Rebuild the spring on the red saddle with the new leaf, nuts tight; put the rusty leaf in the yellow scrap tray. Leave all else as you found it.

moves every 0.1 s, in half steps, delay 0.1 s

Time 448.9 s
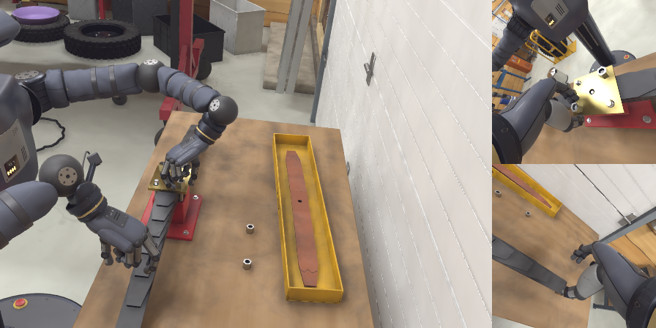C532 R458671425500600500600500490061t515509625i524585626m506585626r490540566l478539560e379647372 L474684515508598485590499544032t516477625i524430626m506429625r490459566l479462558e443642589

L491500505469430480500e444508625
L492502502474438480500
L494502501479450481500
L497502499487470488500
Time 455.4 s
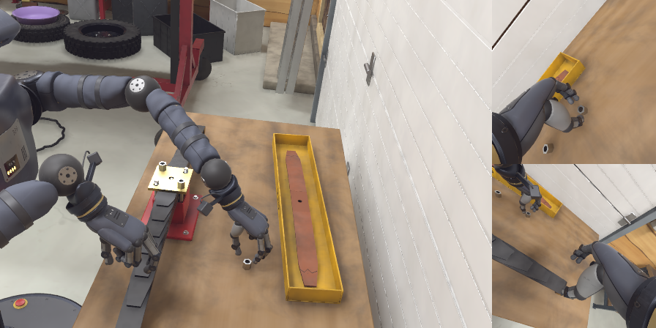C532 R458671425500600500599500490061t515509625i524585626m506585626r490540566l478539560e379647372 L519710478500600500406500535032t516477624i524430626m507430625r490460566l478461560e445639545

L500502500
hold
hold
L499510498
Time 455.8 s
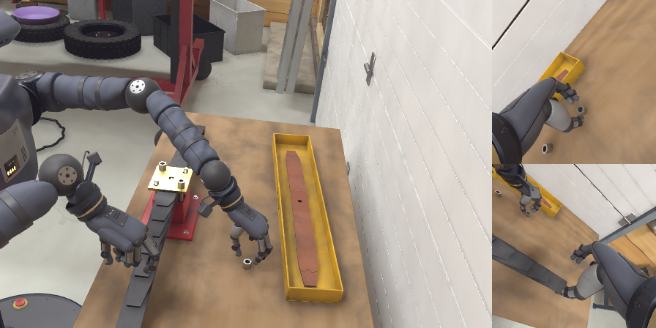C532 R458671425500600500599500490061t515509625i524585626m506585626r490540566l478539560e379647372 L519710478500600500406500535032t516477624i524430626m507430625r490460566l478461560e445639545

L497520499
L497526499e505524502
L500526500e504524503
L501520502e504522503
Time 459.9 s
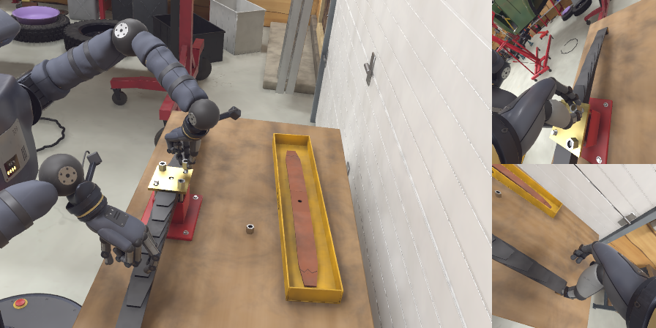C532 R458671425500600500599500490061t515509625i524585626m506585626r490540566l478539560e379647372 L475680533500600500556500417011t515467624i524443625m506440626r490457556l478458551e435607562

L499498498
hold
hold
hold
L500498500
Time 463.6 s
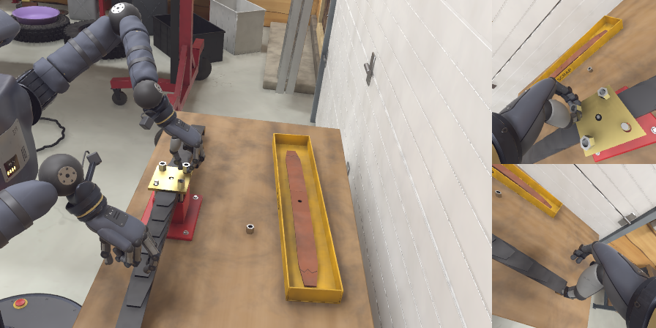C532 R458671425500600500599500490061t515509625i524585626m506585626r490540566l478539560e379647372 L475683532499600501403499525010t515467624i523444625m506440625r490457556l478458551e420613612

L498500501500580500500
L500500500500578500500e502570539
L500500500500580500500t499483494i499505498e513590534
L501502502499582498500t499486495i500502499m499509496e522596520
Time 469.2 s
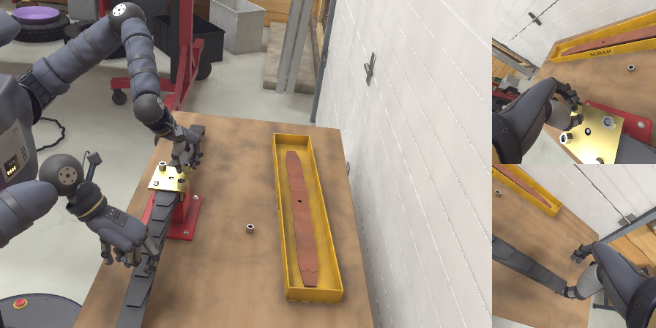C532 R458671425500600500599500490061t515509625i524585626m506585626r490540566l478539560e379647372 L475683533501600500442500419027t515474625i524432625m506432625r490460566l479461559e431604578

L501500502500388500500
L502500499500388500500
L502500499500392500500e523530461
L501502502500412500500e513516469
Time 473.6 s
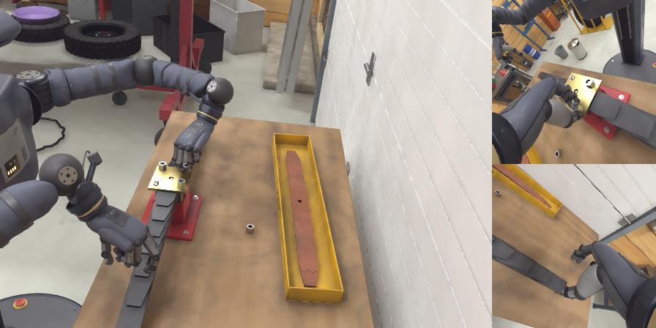C532 R458671425500600500599500490061t515509625i524585626m506585626r490540566l478539560e379647372 L475684533500600498577501564011t516466624i523438625m506441624r490457556l478458550e441645596

L497500499502602499500e527468417
L497500499502598499500e513434424
L497498499504598498500e500406424
L498498501504596498500e492406428
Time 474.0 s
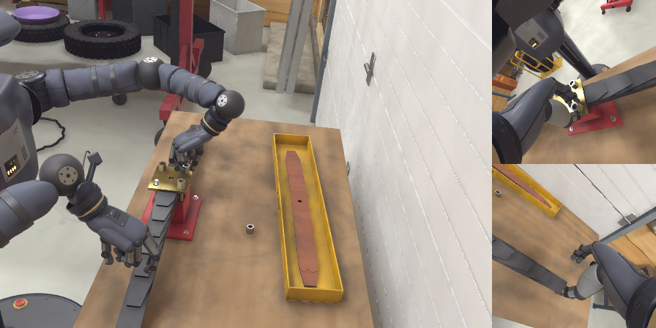C532 R458671425500600500599500490061t515509625i524585626m506585626r490540566l478539560e379647372 L475684533500600498600500495011t516466624i523438625m506442624r490457556l478458550e444633580

L498498501504584500500e489432443
L498498501504564500500e491460464
L499498503504538498500
Lt500481493m500505498
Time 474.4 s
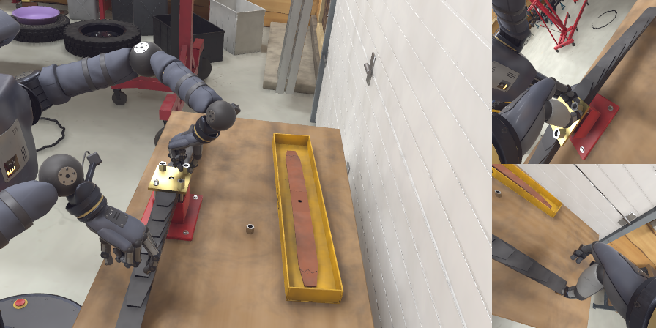C532 R458671425500600500599500490061t515509625i524585626m506585626r490540566l478539560e379647372 L475684532499600499583500444011t516466624i523438625m506442624r490457556l478458550e443624572

Lt499486496i499508498m501503499
Lm501502499
hold
Lm500504498
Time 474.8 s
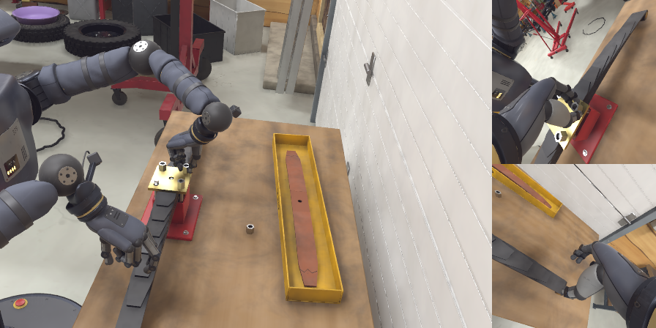C532 R458671425500600500599500490061t515509625i524585626m506585626r490540566l478539560e379647372 L475684533500600500581500442012t515466625i523438625m506440625r490457556l478458550e443623572

L499500503500498500500t500492498i500504499m500502499
L501500502500494500500t501499500i500501500m500501500
L501500502500488500500t501501500i500498500m500499500
L501500502500480500500t501502500i499497500m500497500
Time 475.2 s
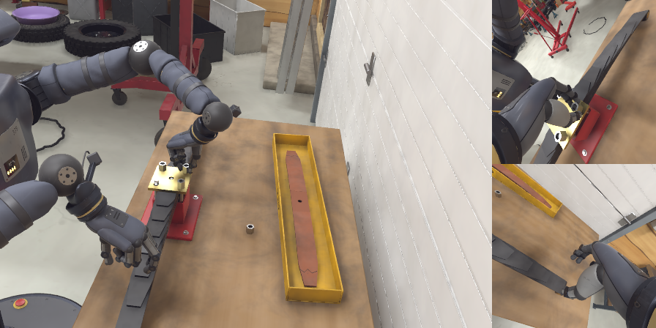C532 R458671425500600500599500490061t515509625i524585626m506585626r490540566l478539560e379647372 L475684533500600500583500444013t514467625i524437625m506440625r490457556l478458550e443624572

L501500502500468500500t501503500i500496500m500496500
L501500502500450500500t501507499i500494500m500494500r500501502l500501501e498502514
L499500503500428500500i500498500r500502504l500501503
L499498503500408500500t500504500r500504505l501502506e492502547
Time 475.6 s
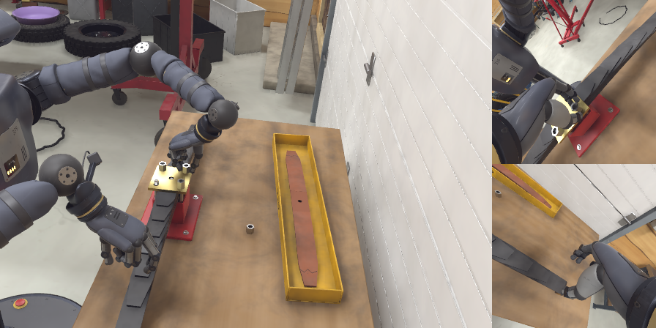C532 R458671425500600500599500490061t515509625i524585626m506585626r490540566l478539560e379647372 L475684533500600500596500471024t515472624i523432625m506434625r490457557l478459551e443625575

L499500503500394500500t500501500i500501500r500502506l500501504
L501500502499388498500r500500504e482520592
L498500501497388499500r500499503l500500502e475534609
L499498503497388499500r500500502
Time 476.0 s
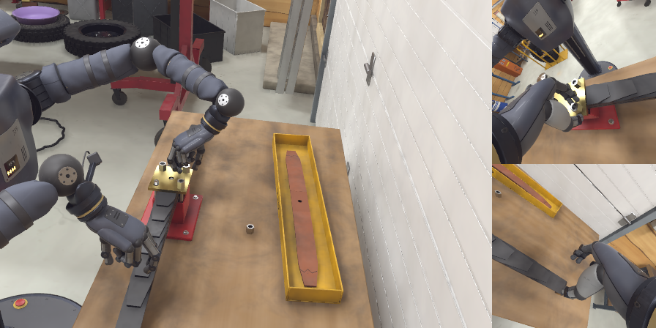C532 R458671425500600500599500490061t515509625i524585626m506585626r490540566l478539560e379647372 L475684533500600501589499546027t515474624i523433625m506433625r490460563l478460556e439629593

L498498501498388501500r500500502
L497498499500388500500r500500502l500500502
L497500499499388498500e436472577
L497498499499390498500
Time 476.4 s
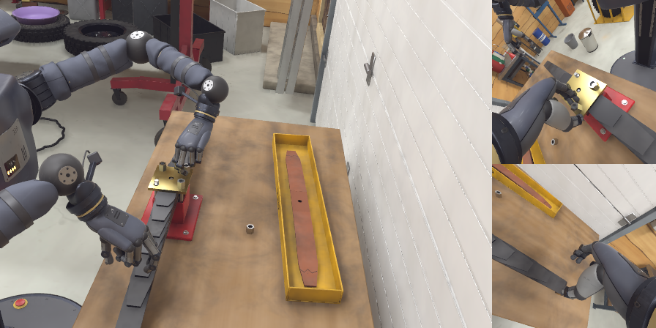C532 R458671425500600500600500490061t515509625i524585626m506585626r490540566l478539560e379647372 L475684533499600501527499596027t515474624i523433625m506433625r490459565l478460558e428627611

L497498499499398498500l501501501e440442537
L497498499499408498500
L498500496499416498500e456408480
L498500496500426500500
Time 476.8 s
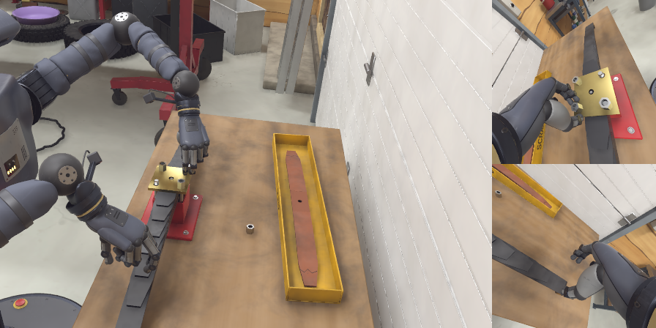C532 R458671425500600500599500490061t515509625i524585626m506585626r490540566l478539560e379647372 L475684533500600500456500590027t515474624i523433625m506433625r490459566l479461559e417612614

L498498501500436500500e472414449
L498498501500442500500e484448463
L498500501500444500500e494468470
L500500500500440500500e502480472
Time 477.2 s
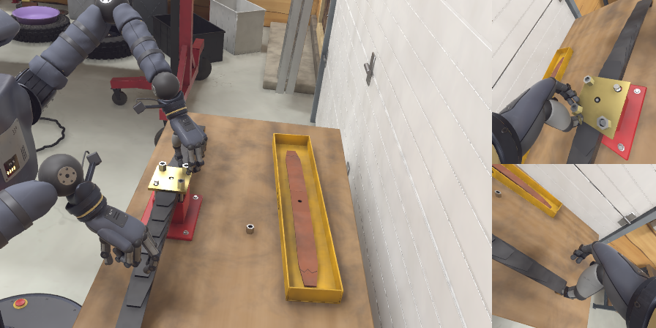C532 R458671425500600500599500490061t515509625i524585626m506585626r490540566l478539560e379647372 L474684533500600500421500561027t515474624i523433625m506433625r490459566l479461559e413599605

L502500499500432500500e513494478
L501500497499426498500e526510480
L501500497499418498500e540522477
L502500499500404500500e556536465
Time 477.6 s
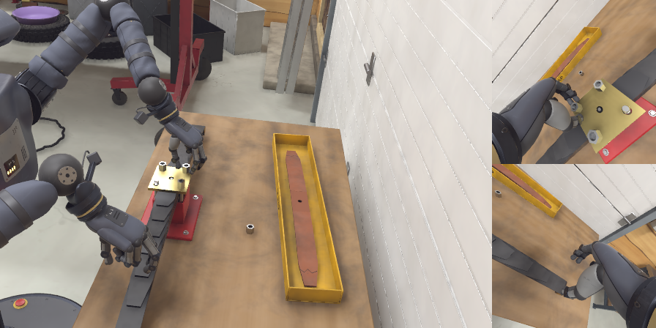C532 R458671425500600500599500490061t515509625i524585626m506585626r490540566l478539560e379647372 L474684533500600500400500508027t515474624i523433625m506433625r490459566l479461559e418600601

L502500499498392501500e562532442
L501500497500388500500
L501500497501388502500
L499500498501386502500
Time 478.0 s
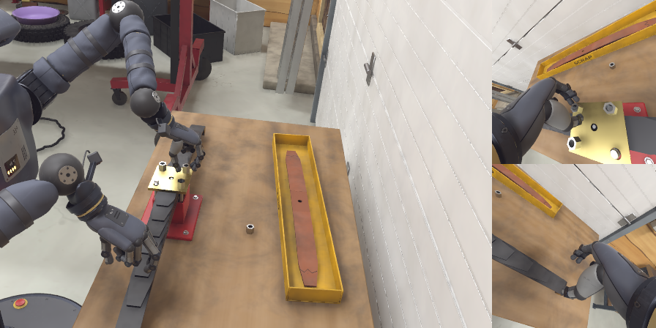C532 R458670425500600500599500490061t515509625i524585626m506585626r490540566l478539560e379647372 L475684533501600500418500442027t515474624i523433625m506433625r490459566l479461559e429604586

L500500500500386500500e529508411
L500500500500388500500
L500502500501388502500
L500502500501388502500e523530452
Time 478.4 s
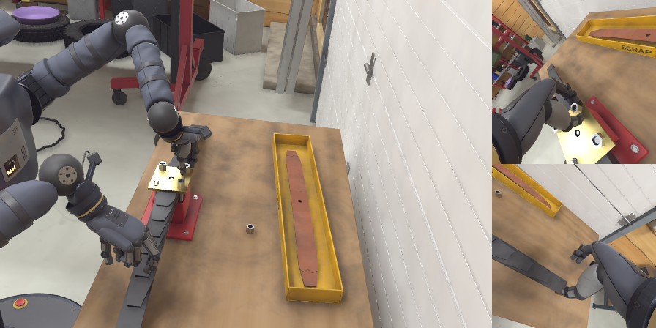C532 R458671425500600500599500490061t515509625i524585626m506585626r490540566l478539560e379647372 L475684533500600500488500401027t515474624i523433625m506433625r490459566l479461559e435607570

L503500501500400500500
L501500502500422500500e503504467
L499500503500448500500e489482461
L500496500499476498500
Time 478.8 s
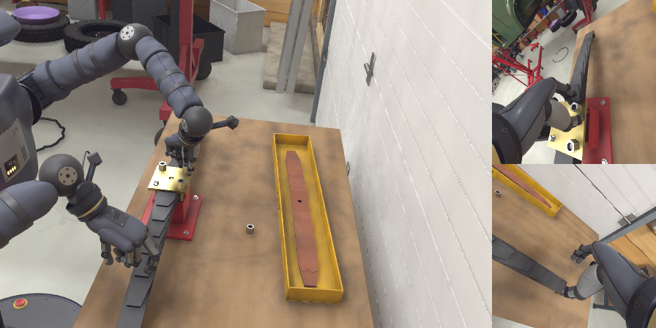C532 R458671425500600500599500490061t515509625i524585626m506585626r490540566l478539560e379647372 L475684533499600500551501414027t515474624i523433625m506433625r490459566l479461559e436609562

hold
hold
L501502502
hold
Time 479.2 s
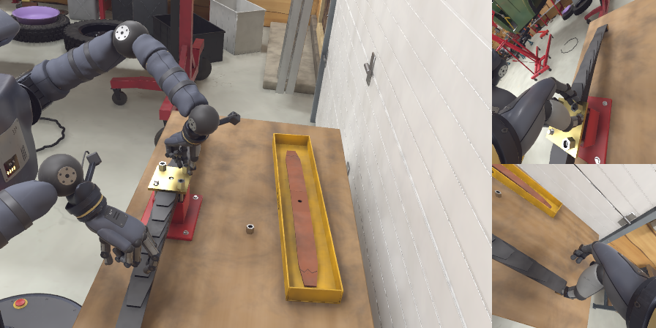C532 R458671425500600500599500490061t515509625i524585626m506585626r490540566l478539560e379647372 L475684533500600500556500417027t515474624i523433625m506433625r490459566l479461559e436608561

hold
hold
L498502501
hold
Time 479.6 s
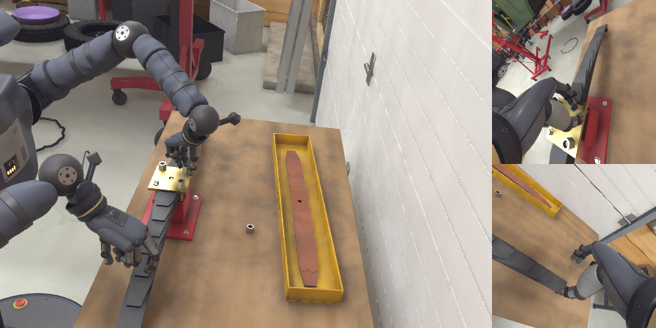C532 R458671425500600500599500490061t515509625i524585626m506585626r490540566l478539560e379647372 L475684533500600500556500417027t515474624i523433625m506433625r490459566l479461559e436608561

hold
hold
L500498500500504500500t500495500i500505500m500505500
L500500500500510500500
L500500500500512500500i500505500m500505500e502504508
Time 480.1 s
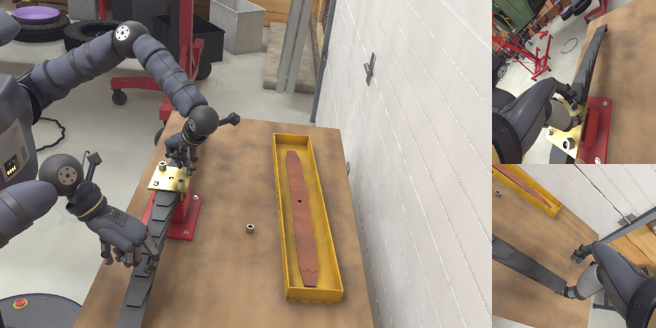C532 R458671425500600500599500490061t515509625i524585626m506585626r490540566l478539560e379647372 L475684533500600500553500415020t515471624i523436625m506436625r490459566l479461559e435608561

L500500500500512500500t500496500i500505500m500505500
L500500500500510500500t500496500i500501500m500501500
L500500500500512500500t500496500i500499500m500499500
L500500500500524500500t500496499i500503499m500503499
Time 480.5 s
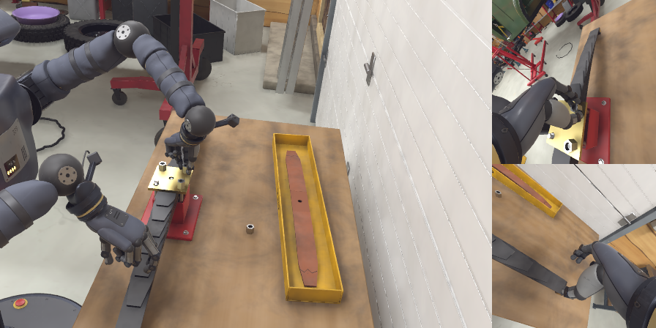C532 R458671425500600500599500490061t515509625i524585626m506585626r490540566l478539560e379647372 L475684533500600500547500412016t515468625i524438626m506438626r490459566l479461559e436608563

L500500500500540500500t501490496i499508498m500508497r500500498l500499498
L498500501500570500500t501483494i499511497m499511496r500500497l501500497
L498500501500598500500t501482494m499510496l501500497e490488550
L498498501500610500500t500482494i498509497m499510496r500500497l501500498
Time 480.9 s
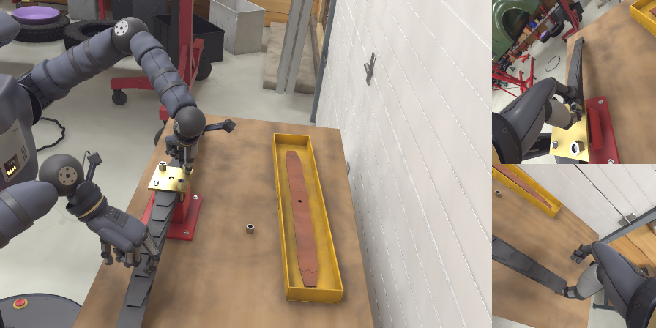C532 R458671425500600500599500490061t515509625i524585626m506585626r490540566l478539560e379647372 L475684533500600500499500400011t516467624i524441625m506440625r490460563l479461557e434605568

L498498501500614500500i498508497r500500497l500500498
L498498501500614500500t500482493l500500498
L496498502500614500500r500500497l500500498e470492591
L496500502499614498500
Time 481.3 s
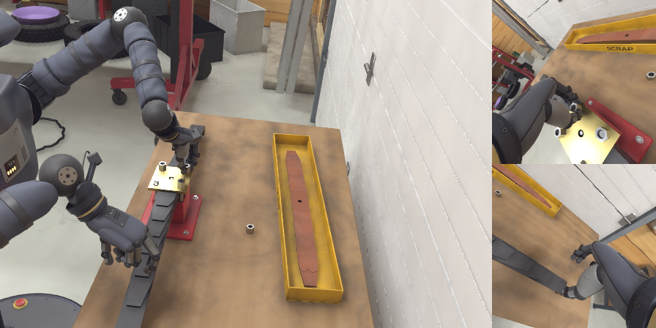C532 R458671425500600500599500490061t515509625i524585626m506585626r490540566l478539560e379647372 L475684533499600500425500433011t516466624i524441625m505440625r491460560l479461554e429603584

L497500504499614498500r500499497l500499498
L499498503498614501500e468556624
L499498503498612501500
L500498504500602500500t499483494r499499498l500499499
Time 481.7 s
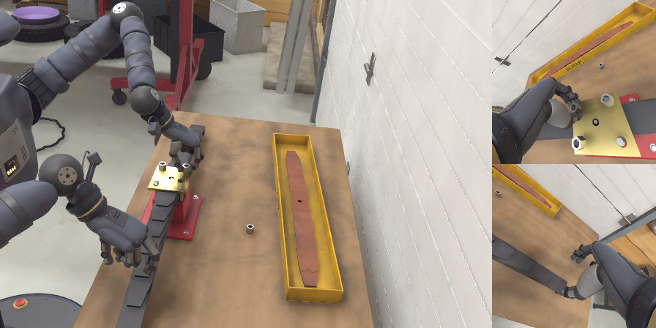C532 R458671425500600500599500490061t515509625i524585626m506585626r490540566l478539560e379647372 L474684533499600501400499500011t517466624i524441625m505440625r491459558l479460552e422612608

L502498504499590498500
L501498502498582501500e481538546
L502498504498578501500
L504498503498576501500e506564529
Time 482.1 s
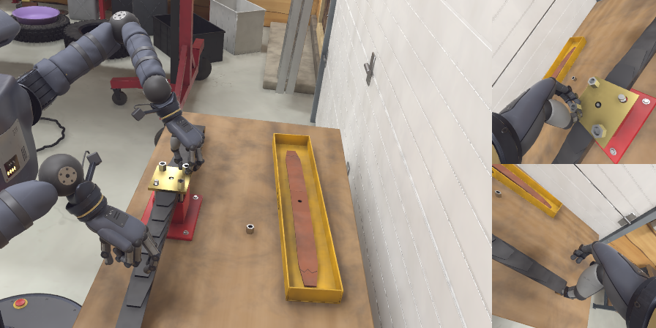C532 R458671425500600500599500490061t515509625i524585626m506585626r490540566l478539560e379647372 L474684533500600501421499561011t516466624i524441625m505440625r490458556l478459552e418621618

L503498501498578501500e518586522
L504498503498582501500t498482494r500499499l500499499e527594509
L504498503498586501500e537588488
L504500503498594501500
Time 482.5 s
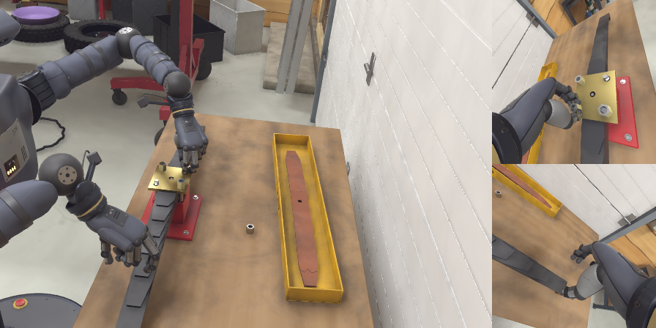C532 R458670425500600500600500490061t515509625i524585626m506585626r490540566l478539560e379647372 L474684533501600501468500595011t516466624i524441625m505440625r490458556l478458551e424639620

L503500501499606503500
L504500500501612502500
L504500500501614502500
L504500498499616503500e559498400
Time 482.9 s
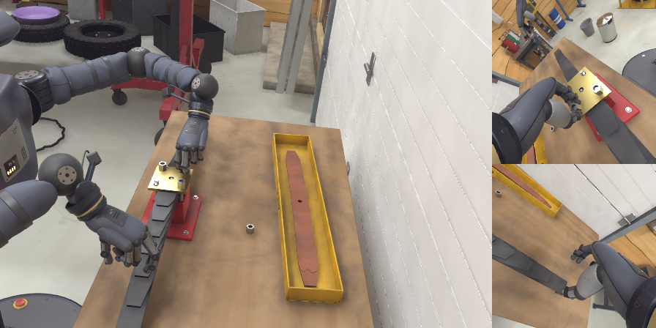C532 R458670425500600500599500490061t515509625i524585626m506585626r490540566l478539560e379647372 L475684533501600500543499590011t516466624i524441625m505440625r490457556l478458551e435646607

L504500498501616502500
L501498497501610502500e541488403
L501500497501600502500t497483493m501511495e530472413
L500500496503596501500e516440420
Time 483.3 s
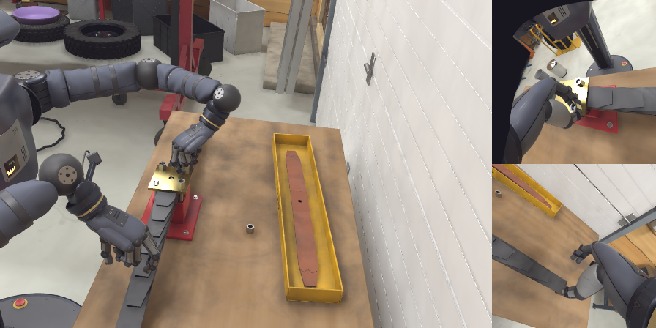C532 R458670425500600500600500490061t515509625i524585626m506585626r490540566l478539560e379647372 L475684533500600499595500531011t516466624i524441625m505440625r490457556l478458551e444642588

L500498496502596499500e503412422
L500498496503596501500e494414427
L501498497503584501500e491434442
L499498498501566502500e492458462
